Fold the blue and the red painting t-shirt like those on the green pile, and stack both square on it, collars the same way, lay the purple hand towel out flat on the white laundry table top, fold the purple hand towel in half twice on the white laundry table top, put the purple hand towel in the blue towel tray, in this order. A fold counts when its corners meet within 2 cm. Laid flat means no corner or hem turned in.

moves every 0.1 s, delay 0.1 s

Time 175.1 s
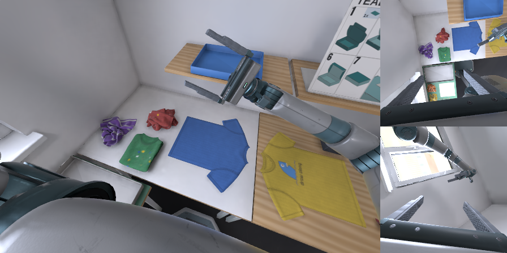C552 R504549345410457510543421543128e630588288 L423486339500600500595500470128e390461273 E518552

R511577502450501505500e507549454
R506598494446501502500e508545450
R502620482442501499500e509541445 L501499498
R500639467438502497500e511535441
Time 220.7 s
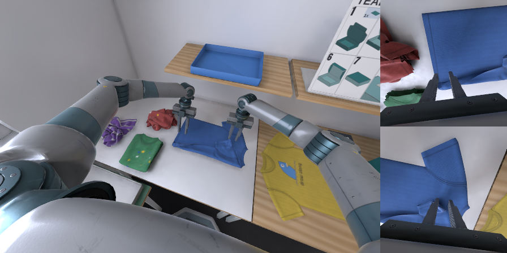C552 R565680365496599487595500469030e607596300 L488678374490594468595500469034e428583353 E518552

L521497476511501500500
L525497471514501500500
L528497467517501500500
L528498464519501501500e513497503
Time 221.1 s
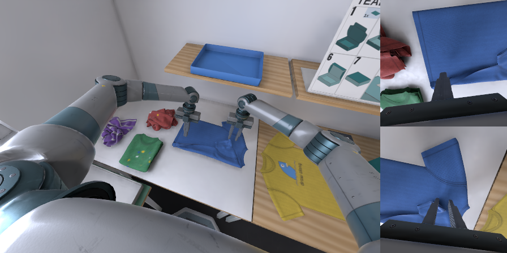C552 R564680365496599487595500469030e607596300 L494678368489597479595504468000e427582353 E518552

L526500462520501501500
L522505463520502502500
L517509465519502502500
L512513474517501502500
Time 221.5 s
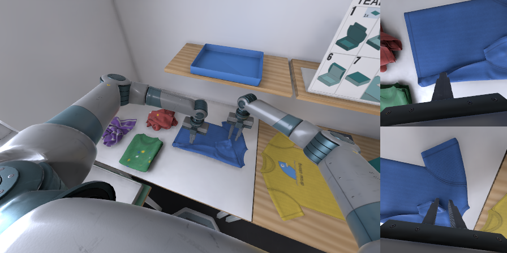C552 R564680365496599487595500469030e607596300 L502678356487599502594513469000e431582354 E518552

L506514484513501502500
L498515494508500501500
R499499499 L493514499
L491510501
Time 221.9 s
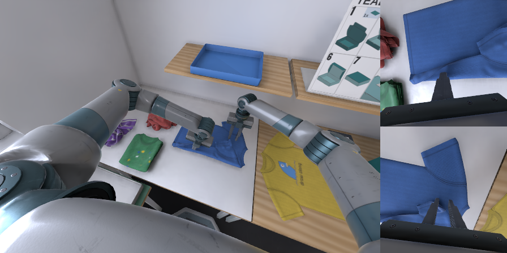C552 R564680365496599487595500469030e607596300 L505683350485597519593520470000e438587353 E518552

hold
hold
hold
hold
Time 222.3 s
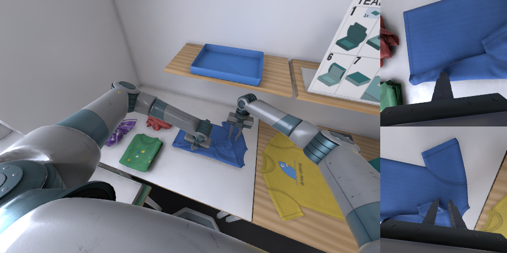C552 R564680365496599487595500469030e607596300 L503685350485597519593520471000e436588352 E518552

L498499500
L496499501
L494499503
L494499503
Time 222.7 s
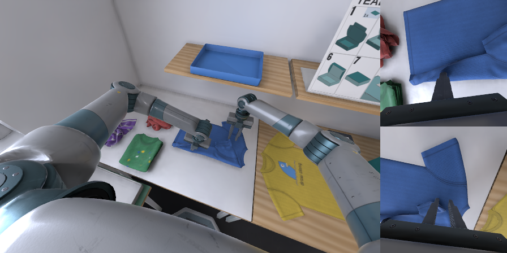C552 R564680365496599487595500469030e607596300 L503685350485597519593520471000e436588352 E518552

L493500504
L491500504
L489499506501500501500
L488499506
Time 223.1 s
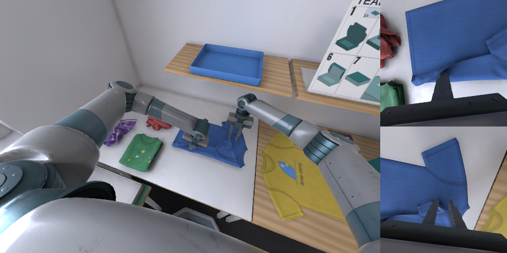C552 R564680365496599487595500469030e607596300 L500686352485597519593520470000e433588352 E518552

L488499508e491494501
L486499508e489493501
L485499510
L483499510
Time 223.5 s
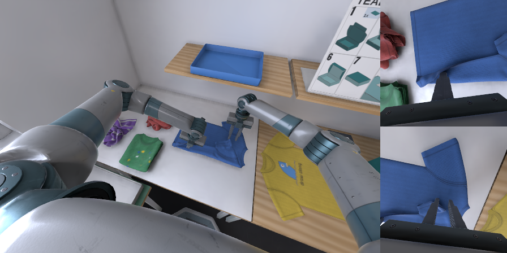C552 R564680365496599487595500469030e607596300 L496686354484597520593521471000e430586352 E518552

L482499512
L480499513
L480499514
L480499515
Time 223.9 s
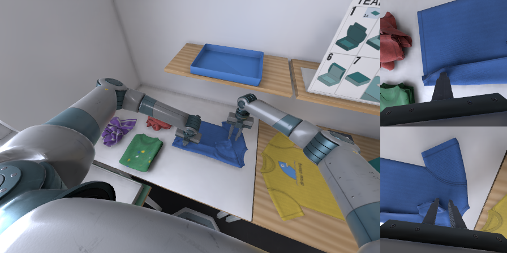C552 R564680365496599487595500469030e607596300 L490686359484597520593521471000e424585352 E518552

L482499516
L483499517
L486499519
L488499521e493494500
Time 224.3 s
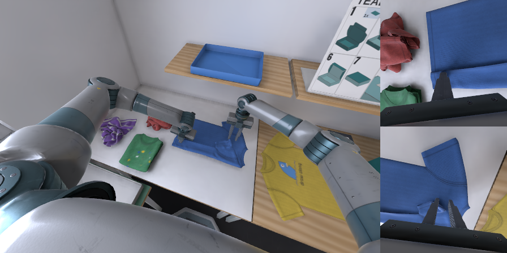C552 R564680365496599487595500469030e607596300 L484686364484597520593521471000e419583351 E518552

L492498522e498492502
L496498520
L500497518
L503497515
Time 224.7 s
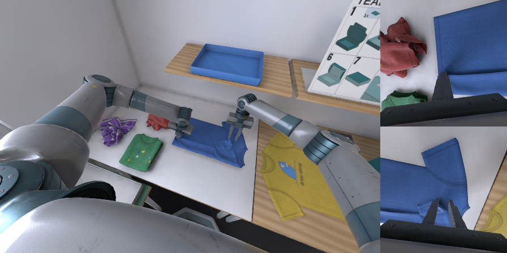C552 R564680365496599487595500469030e607596300 L481686371484597520593521471000e417581351 E518552

L506495513
L506493511
L506492510
L505492509
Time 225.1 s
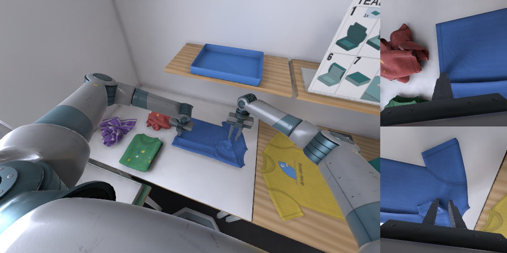C552 R564680365496599487595500469030e607596300 L482685376484597520593521471000e418580352 E518552

L505493507
L504493506
L504494505
L504494504
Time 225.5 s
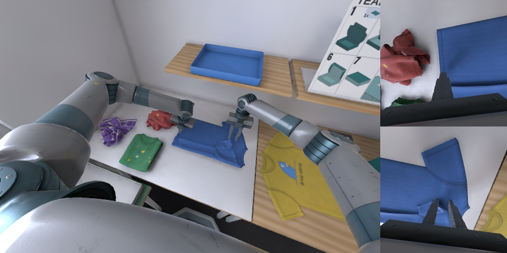C552 R564680365496599487595500469030e607596300 L484682379484597520593521471000e419579352 E518552

hold
L502497500
hold
hold
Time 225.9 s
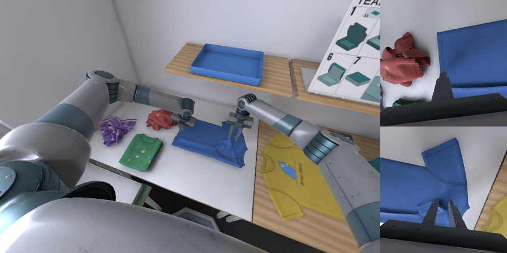C552 R564680365496599487595500469030e607596300 L485681381484597520593521471000e420578353 E518552

hold
R500498499 L500498499
Re500501503 Le501502501
Re502504503 Le500504502
Re503507503 Le499507502
Re504510503 Le498508502
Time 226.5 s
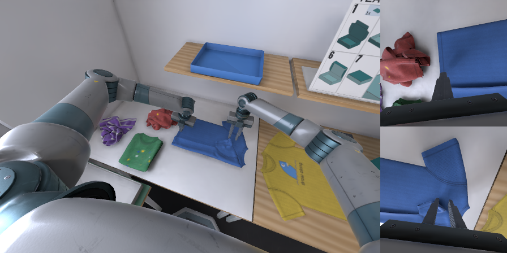C552 R564678365496599487595500469030e608594300 L485679381484597520593521471000e420576353 E518552

R500498498e504511503 Le497509502
Re504513503 Le497511502
Re504513503 Le497511502
Re503514503 Le497512502
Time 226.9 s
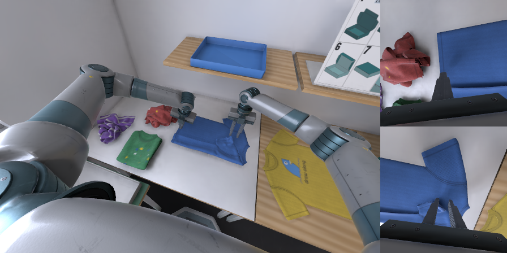C552 R564670365496599487595500469030e610590301 L485671381484597520593521471000e419571354 E518552

Re503514504 Le497512502
Re503514504 Le497513502
R500499499e502514504 Le498513502
Re501514504 Le498512501
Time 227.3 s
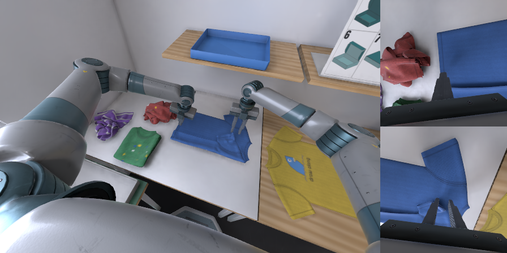C552 R564661365496599487595500469030e612586301 L485662381484597520593521471000e417566354 E518552

R500499499e500512503 L500499499e499510501
Re500510503 Le499509501
Re500508503 L500500499e500507501
R500500499 Le502506501
